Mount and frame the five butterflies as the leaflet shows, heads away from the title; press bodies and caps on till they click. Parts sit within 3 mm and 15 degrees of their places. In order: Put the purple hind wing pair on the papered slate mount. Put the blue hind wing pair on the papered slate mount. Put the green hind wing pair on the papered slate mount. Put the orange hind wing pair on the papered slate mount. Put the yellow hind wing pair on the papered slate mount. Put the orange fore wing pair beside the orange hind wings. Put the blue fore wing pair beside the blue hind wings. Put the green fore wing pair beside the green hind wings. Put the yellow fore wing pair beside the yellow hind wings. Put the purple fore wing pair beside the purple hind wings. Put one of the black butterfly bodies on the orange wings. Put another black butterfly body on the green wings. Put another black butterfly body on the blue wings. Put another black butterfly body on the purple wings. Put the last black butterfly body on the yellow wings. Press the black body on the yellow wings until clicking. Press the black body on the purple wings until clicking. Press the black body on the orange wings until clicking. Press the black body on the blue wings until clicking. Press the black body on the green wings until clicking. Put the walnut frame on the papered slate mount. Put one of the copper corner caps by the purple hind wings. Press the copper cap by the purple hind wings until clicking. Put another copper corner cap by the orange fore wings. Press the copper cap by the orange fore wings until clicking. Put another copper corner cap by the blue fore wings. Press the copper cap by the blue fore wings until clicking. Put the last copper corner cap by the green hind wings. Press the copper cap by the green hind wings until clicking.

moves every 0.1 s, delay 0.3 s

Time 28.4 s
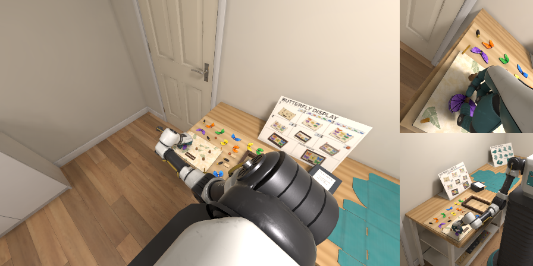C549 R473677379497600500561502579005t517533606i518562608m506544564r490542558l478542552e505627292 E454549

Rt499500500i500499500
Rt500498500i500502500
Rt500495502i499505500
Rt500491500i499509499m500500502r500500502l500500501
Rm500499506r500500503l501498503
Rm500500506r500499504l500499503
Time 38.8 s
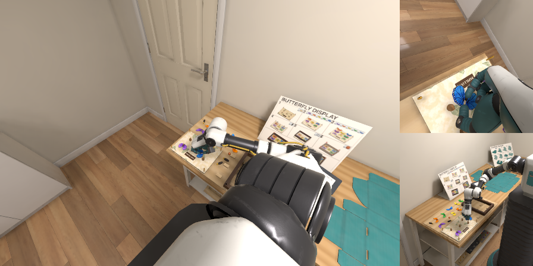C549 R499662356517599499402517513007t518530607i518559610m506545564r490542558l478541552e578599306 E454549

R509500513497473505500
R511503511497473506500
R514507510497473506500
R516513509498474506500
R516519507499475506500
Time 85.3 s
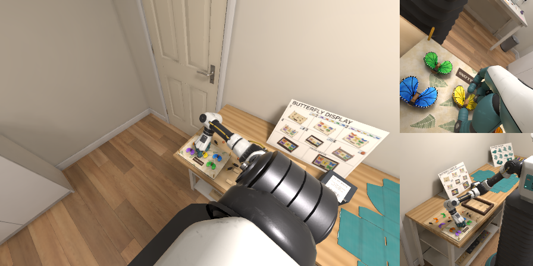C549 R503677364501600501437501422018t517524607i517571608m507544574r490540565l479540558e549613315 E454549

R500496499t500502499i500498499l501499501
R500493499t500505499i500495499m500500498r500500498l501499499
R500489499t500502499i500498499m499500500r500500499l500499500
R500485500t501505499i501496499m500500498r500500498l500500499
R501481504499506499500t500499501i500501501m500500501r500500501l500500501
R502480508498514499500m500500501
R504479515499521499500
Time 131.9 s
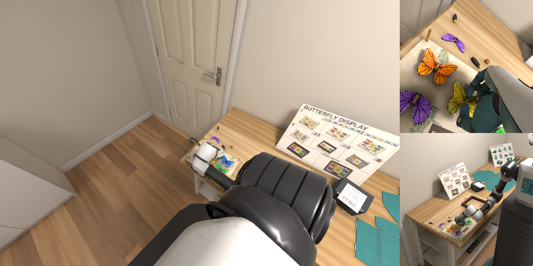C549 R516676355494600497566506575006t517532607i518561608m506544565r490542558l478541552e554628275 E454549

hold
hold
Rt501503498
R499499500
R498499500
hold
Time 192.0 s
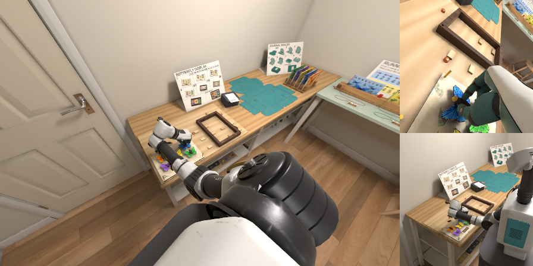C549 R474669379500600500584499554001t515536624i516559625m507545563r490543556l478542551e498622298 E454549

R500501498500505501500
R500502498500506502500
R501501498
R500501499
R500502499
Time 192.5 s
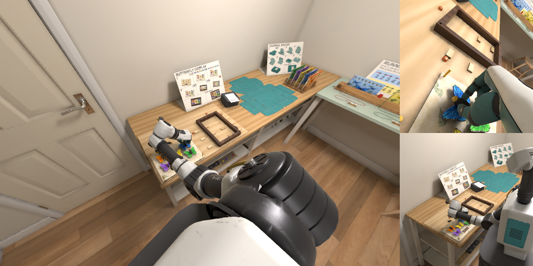C549 R474669379499600500587500550001t515536624i516559625m507545563r490543556l478542551e497622299 E454549

R500501499
hold
hold
hold
Rt501504499i501497499
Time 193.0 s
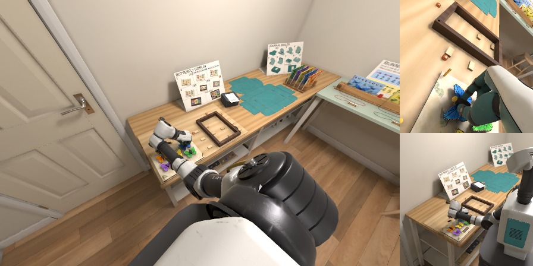C549 R475671379499600500587501548001t515536624i516559625m507545563r490543556l478542551e497622299 E454549

Rt501500500i500499500
Rt500498500i500502500
Rt500496500i500504500
Rt500492500i500507500m500500502r500499502l500499501
Ri499506500m500498506r500496504l501497503
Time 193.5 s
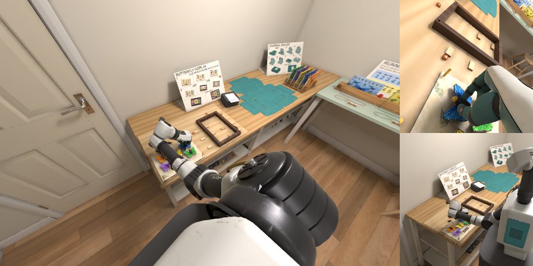C549 R475671379499600500587501549002t515535624i516560625m507545563r490543556l478542551e497622299 E454549

Rm500499504r500499505l501498505
Rm499500506r500499503
Rr500501505l500500502
Rm500501504l500500502
Rm500500502
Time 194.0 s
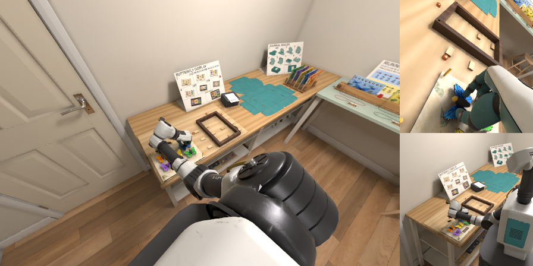C549 R474671379499600500587501549013t515527624i515567625m507544567r490541560l479539555e497622299 E454549

Rm500500502r500500502l500500502
Rm500500502
Rm500499503r500499502l501500502
R500496498t500506499i501495499m500499501r500499500
R500493498t500501500i500498500m500500501r500499501
R500490499t501507499i501493499m500500499r500500499
R500488499t500498501i500502501m500500501r500500501
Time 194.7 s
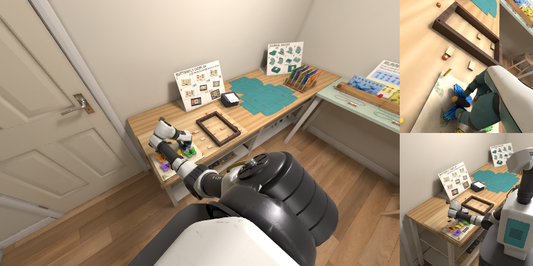C549 R474671379499600500587501549014t515527624i515567625m506544573r490541565l478539558e497622299 E454549

R500487499t500506499i500495499m500500499r500500499l500500499
R499488499501499500500t499497501i499503501m500500501r500500501l500500501
R494487502500493500500
R489485505500486499500l500500501
R483483507500478499500t500498500
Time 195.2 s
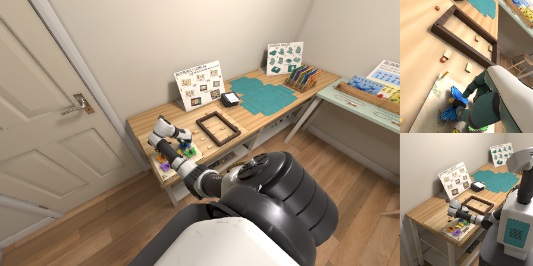C549 R474667379499600500587501549008t515531624i516564625m507543574r490540566l479539559e498622299 E454549

R479486508500473500500
R478489508500471500500
R478492508500471500500
R479495506500472500500
R478497506500472501500
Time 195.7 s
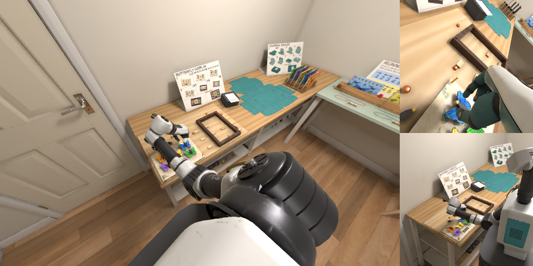C549 R468660382499600500570501571011t515529624i515565626m507543574r490540567l479539560e496622298 E454549

R478500505501471501500
R479502504501471500500
R480508503501471500500r500500499
R480513502501472500500
R484518500500477500500
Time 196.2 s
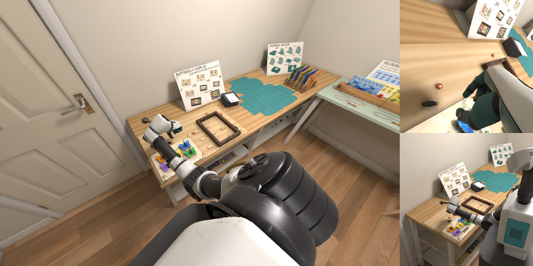C549 R457659386500600499526501597011t515528624i515565626m507543574r490540567l479539560e497622297 E454549

R489517499500483501500
R494510499500490501500
R498503498
R500499498
hold
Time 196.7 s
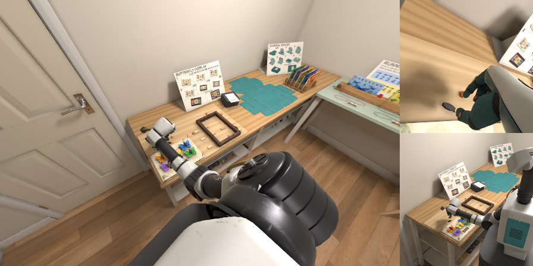C549 R448666388500600500482501598011t515529624i515565626m507543574r490540566l479539560e498622298 E454549

hold
hold
R500506499
R501513499500501500500
R501517498
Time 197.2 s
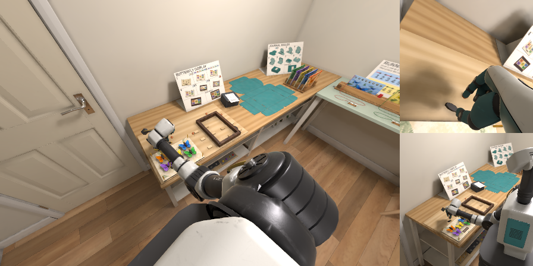C549 R447667387500600500479500598011t515529624i515565626m507543574r490540566l479539560e499623298 E454549

R500516498
R500513499501500500500
R500509499
R500507499
R500505499
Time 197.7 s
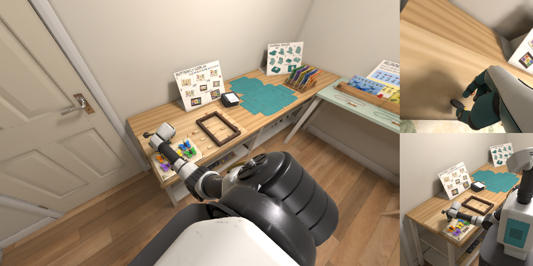C549 R447675387500600499480501598011t515529624i515565626m507543574r490540566l479539560e498623298 E454549

R500501499
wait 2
Rt500505500i500495500
hold
Ri501494500
Rt500504500i501492499
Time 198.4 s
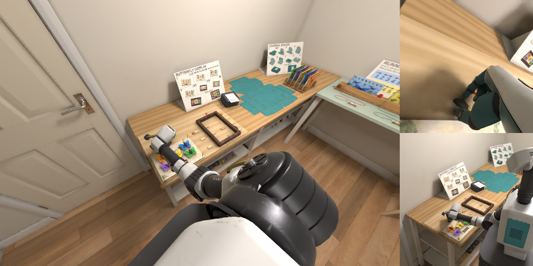C549 R447678388500600500480500598011t515529624i515565625m507543574r490540566l479539560e498622298 E454549

Rt500504500i501492499
Rt500504500i501493499
Rt501502499i501496499
Rt501506498i502492497m500500498r500500498l500500498
Rt501508497i502490496m500500497r500500497l501500497
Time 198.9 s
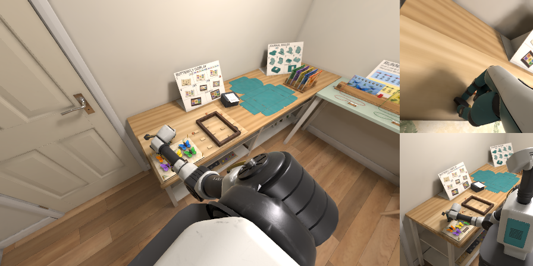C549 R447678388500600500480500598002t515534625i516559626m507543574r490540566l479539560e498622298 E454549

Ri501491497m500500497
Rt501509497i501491497m500500497r500500497l501501497
Rm500500497r500500497
Rm500500497l500500498
Rt500508498m500500497r500500497l500500498
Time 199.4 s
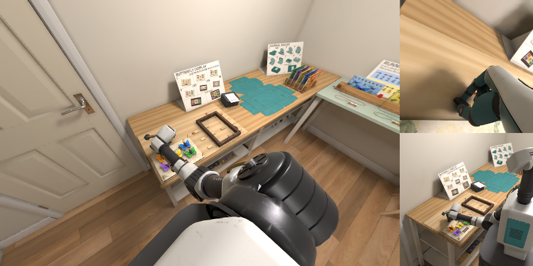C549 R447678388500600500480500598000t515535624i516558625m507544572r490540563l479539557e498623298 E454549

hold
Rm500500497r500501497l500501498
R500496499
R500493498t501508497m500500497l500501498
R500488499m500500497r499501498
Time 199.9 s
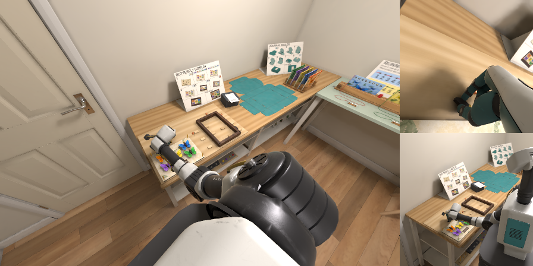C549 R447678388500600500480500598000t515535624i516558625m507544568r491540559l479540554e498623298 E454549

R500484498500499500500
R500477493499494501500
R501472487498488502500t502508498m500501499r500502499l500501499
R502467481497481503500
R503466476496476504500
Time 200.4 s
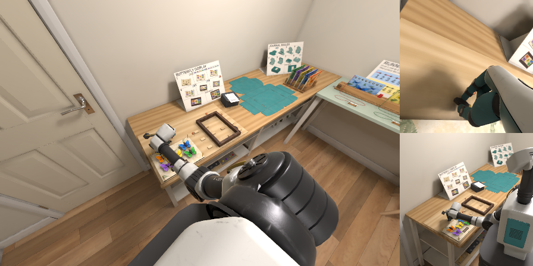C549 R447674387500600500479500598000t515535624i516558625m507544563r490542556l478541552e499623297 E454549

R502469475496473504500
R501476476497473503500
R501484477498473502500
R502490476498472502500
R502495476498472502500
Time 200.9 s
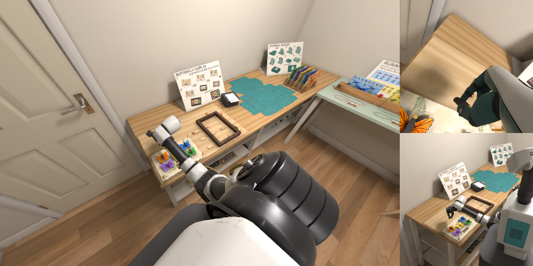C549 R448660378496600494448503585001t515535624i516558625m507545562r490543555l478542551e508626296 E454549

R502499477498473501500
R502502476499473501500
R502503475500472501500
R503505475500473501500
R502506475501473500500
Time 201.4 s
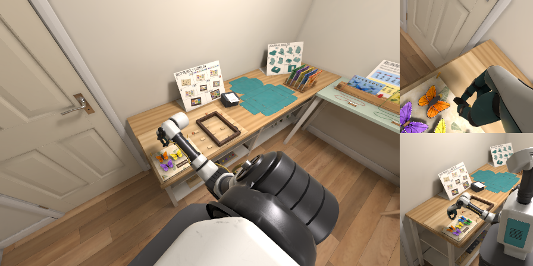C549 R449655366497599490414503551001t515535624i516558625m507545562r490543555l478542551e517627298 E454549

R502508475501473500500
R501509475502473500500
R502511477502473500500
R501512480503473501500
R502512485503473501500
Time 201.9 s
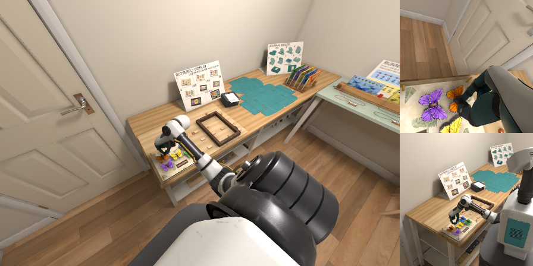C549 R450659353501600491400502505001t515535624i516558625m507545562r490543555l478542551e521627298 E454549

R502512489503474502500
R502511493503478502500
R501509496502484502500
R501504498501491501500
hold
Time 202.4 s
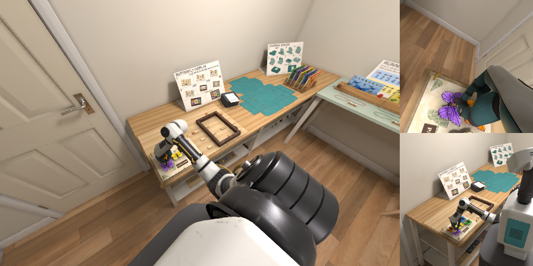C549 R451666345502600498409501458001t515535624i516558625m507545562r490543555l478542551e518627297 E454549

hold
hold
R499501499499500501500
R499503500499500502500
R500503500
